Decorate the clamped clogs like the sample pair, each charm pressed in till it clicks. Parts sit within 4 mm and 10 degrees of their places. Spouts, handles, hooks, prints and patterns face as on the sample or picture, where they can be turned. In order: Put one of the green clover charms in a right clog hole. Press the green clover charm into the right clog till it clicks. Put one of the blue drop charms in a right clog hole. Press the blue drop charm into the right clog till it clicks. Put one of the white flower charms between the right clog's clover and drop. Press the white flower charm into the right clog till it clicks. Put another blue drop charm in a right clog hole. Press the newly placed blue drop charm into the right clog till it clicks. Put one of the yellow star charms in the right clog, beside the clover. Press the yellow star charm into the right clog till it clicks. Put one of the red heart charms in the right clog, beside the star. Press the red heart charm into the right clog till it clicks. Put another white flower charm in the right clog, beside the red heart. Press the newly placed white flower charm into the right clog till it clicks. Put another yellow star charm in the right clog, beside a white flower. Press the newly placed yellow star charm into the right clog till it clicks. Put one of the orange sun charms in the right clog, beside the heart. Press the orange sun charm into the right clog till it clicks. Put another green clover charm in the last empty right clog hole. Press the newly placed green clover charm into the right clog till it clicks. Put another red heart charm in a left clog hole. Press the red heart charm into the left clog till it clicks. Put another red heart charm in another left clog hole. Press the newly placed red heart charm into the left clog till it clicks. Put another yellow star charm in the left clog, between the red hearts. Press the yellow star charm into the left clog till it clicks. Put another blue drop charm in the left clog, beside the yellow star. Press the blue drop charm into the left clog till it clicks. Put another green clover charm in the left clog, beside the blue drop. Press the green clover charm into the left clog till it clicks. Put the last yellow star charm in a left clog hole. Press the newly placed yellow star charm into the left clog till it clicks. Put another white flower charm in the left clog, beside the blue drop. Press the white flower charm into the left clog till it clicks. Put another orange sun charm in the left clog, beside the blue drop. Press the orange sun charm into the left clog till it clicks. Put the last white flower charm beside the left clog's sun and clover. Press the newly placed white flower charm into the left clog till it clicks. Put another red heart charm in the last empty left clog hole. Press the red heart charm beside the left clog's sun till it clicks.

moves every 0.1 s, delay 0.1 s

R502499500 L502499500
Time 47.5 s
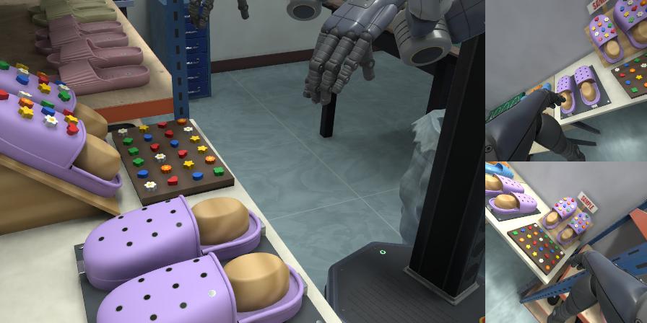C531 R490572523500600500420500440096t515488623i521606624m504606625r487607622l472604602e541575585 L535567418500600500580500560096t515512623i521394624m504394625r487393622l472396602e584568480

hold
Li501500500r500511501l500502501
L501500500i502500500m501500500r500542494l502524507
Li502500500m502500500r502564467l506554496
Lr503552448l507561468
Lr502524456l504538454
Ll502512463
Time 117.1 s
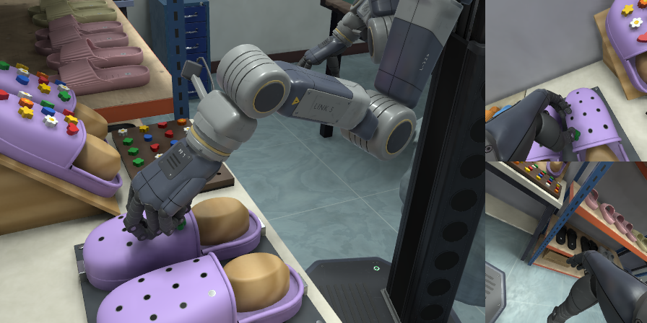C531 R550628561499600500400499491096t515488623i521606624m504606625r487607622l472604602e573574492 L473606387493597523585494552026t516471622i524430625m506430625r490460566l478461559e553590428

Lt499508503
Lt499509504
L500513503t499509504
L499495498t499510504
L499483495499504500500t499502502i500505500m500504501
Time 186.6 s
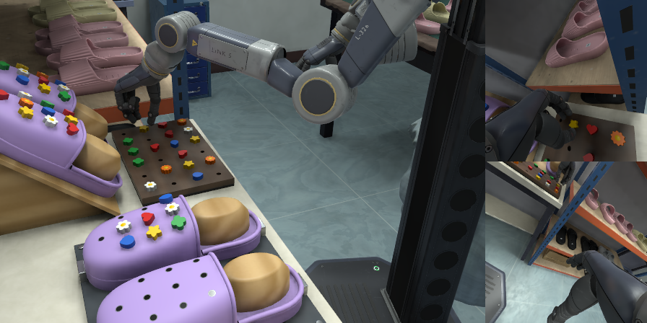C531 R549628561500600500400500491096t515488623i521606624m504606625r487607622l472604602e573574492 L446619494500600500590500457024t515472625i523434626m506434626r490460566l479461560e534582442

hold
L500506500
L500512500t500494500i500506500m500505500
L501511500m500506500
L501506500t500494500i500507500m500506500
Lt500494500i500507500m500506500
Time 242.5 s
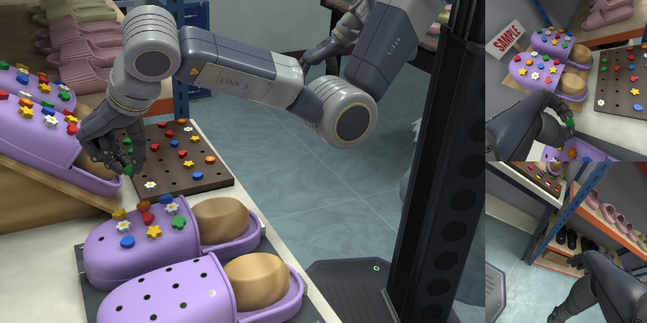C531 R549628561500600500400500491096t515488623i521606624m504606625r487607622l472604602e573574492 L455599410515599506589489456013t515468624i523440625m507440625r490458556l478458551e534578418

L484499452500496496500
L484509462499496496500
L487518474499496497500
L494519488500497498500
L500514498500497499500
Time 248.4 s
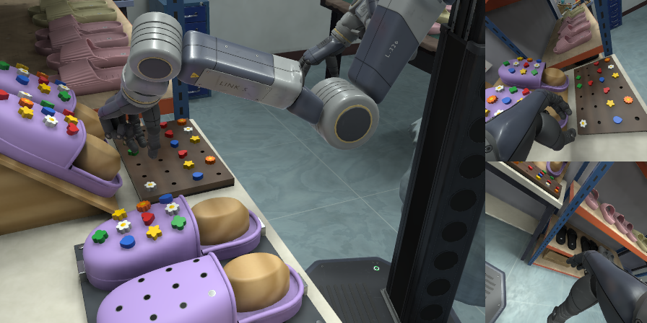C531 R550628561500600500400500491096t515488623i521606624m504606625r487607622l472604602e573574492 L459603436508599506568499427025t515473624i524433625m506433625r490460566l479461560e538583426

L510506553499513502500
L510506553499513503500
L509507554500512503500
L506506554500512503500
L502507553499513502500
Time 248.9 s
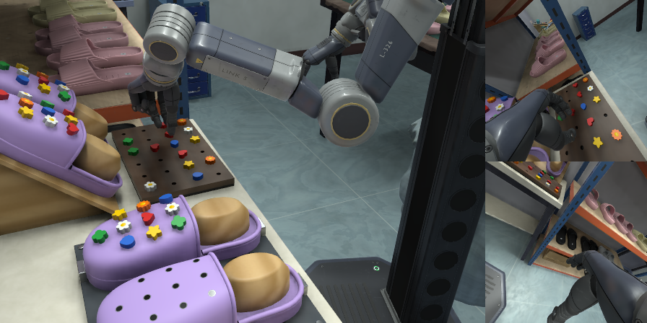C531 R549628561500600500400500491096t515488623i521606624m504606625r487607622l472604602e573574492 L464607465505600503548501412025t515473624i524433625m506433625r490460566l479461560e541586433

L498509550499513502500
L493516538499513502500
L490523524499512503500
L493521510500509502500
L498515502500505501500
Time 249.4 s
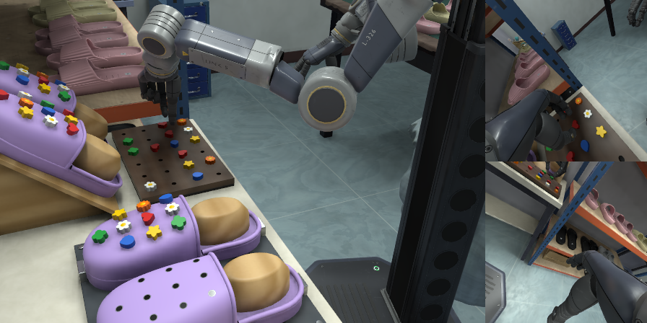C531 R549628561500600500400500491096t515488623i521606624m504606625r487607622l472604602e573574492 L461616489501600500524499403025t515473624i524433625m506433625r490460566l479461560e534582439

L500507499500502501500
hold
hold
hold
hold
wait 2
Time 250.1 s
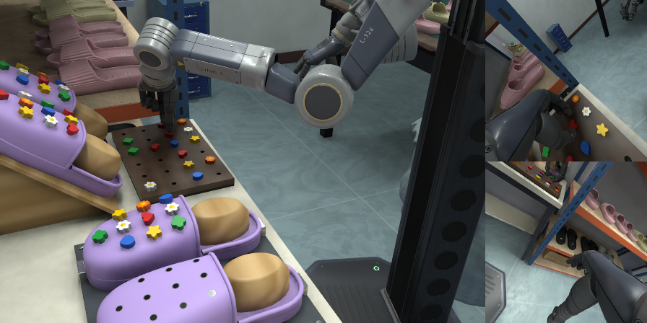C531 R549628561500600500400500491096t515488623i521606624m504606625r487607622l472604602e573574492 L461619489500600500521500402025t515473624i524433625m506433625r490460566l479461560e534582439

L501500499
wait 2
L501499500
hold
L501502500
L501509500
L501511500t500496500i500505500m500505500
L501508500
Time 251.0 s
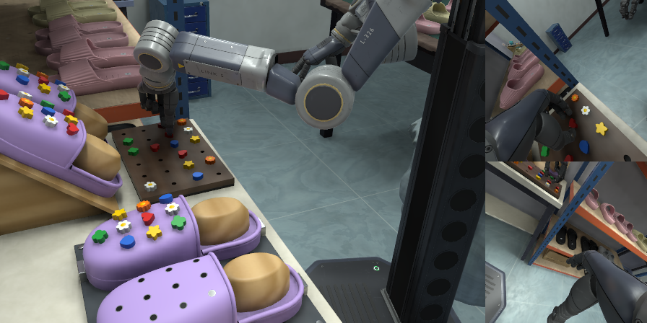C531 R549628561500600500400500491096t515488623i521606624m504606625r487607622l472604602e573574492 L461621488500600500521500402025t515473624i524433625m506433625r490460566l479461560e534582439

L501504500t500496500i500505500m500505500
Lt500497500i500505500m500505500
Lt500497500i500505500m500505500
Lt500499500i500505500m500505500
Lt500498499i499501499m500501499
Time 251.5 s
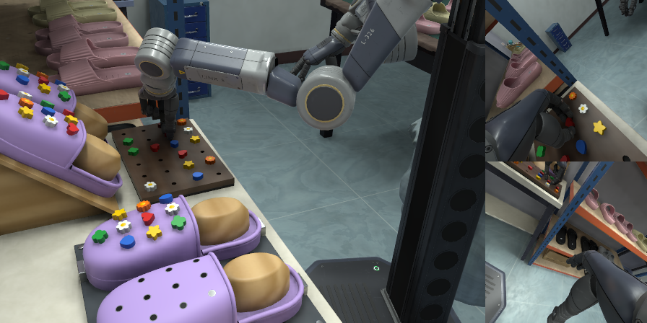C531 R549628561500600500400500491096t515488623i521606624m504606625r487607622l472604602e573574492 L461623488500600500521500402014t515469624i524440626m506441626r490460566l479461560e535582439

Lt500493498i499502499m500502498r500500498l500500498
Lt501489497i499503498m500503498r500500497l501500497
L501499500
L501497500i499505499r500500497l501499497
L501494500i499505499m500505498r500500497
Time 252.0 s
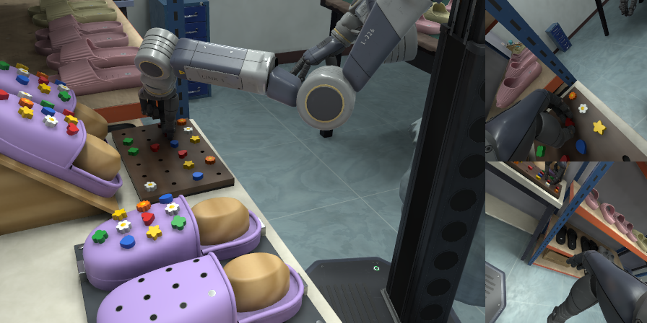C531 R549628561500600500400500491096t515488623i521606624m504606625r487607622l472604602e573574492 L461623488500600500521500402012t515467624i524441625m506441625r490460564l479461557e535582439

L501489500t500492498l500500498
L501484500501496500500r500500497l500500498
L501480500501488500500
L502480494501483500500m500504498r500499497l500499498
L504481485502482500500
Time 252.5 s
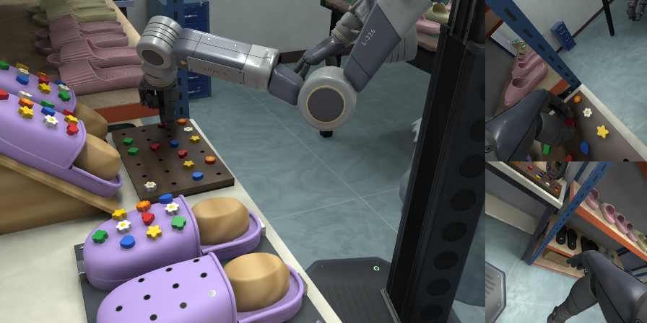C531 R549628561500600500400500491096t515488623i521606624m504606625r487607622l472604602e573574492 L461617488500600501529501404011t515468624i524441625m506441625r490460560l479460554e536583439

L506483477502481500500r500499498l500499498
L506487473501481499500
L507490471501482499500r499499498
L507492470501482499500
L507493470501482499500
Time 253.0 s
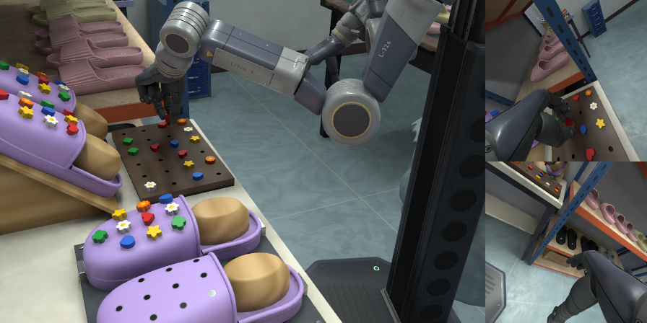C531 R550628561500600500400500491096t515488623i521606624m504606625r487607622l472604602e573574492 L463609476500600504560503420011t515468624i524441625m506441625r490459557l478459552e546588437

L507493471502482499500
L507493471502481498500
L507493471501481498500
L507494470501482498500
L507494470501482498500
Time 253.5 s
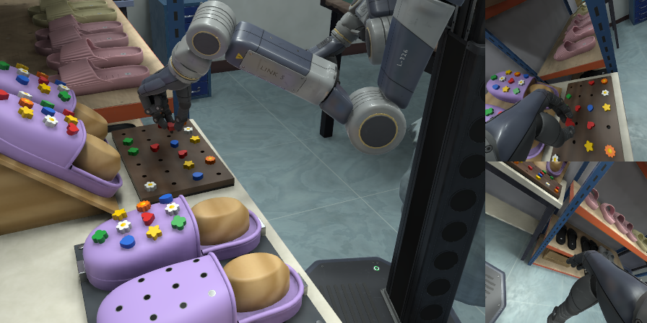C531 R550628561500600500400500491096t515488623i521606624m504606625r487607622l472604602e573574492 L467605460501600507585503447011t515468624i524441625m506441625r490458556l478459551e554591436

L507494470501482498500
L507495471501482498500
L507495471501482498500
L507495470501482498500
L507495470501481498500
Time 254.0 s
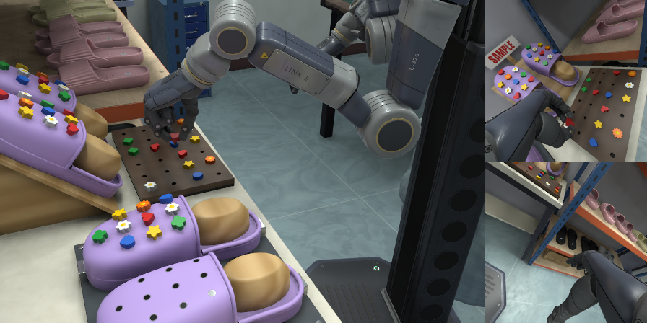C531 R550628561500600500400500491096t515488623i521606624m504606625r487607622l472604602e573574492 L471602441501599511599501483011t515468624i524441625m506441625r490458556l478459551e560593435

L507495471501481498500
L507495470501482497500
L507496470501482497500
L507496470501482497500
L507496471501482497500
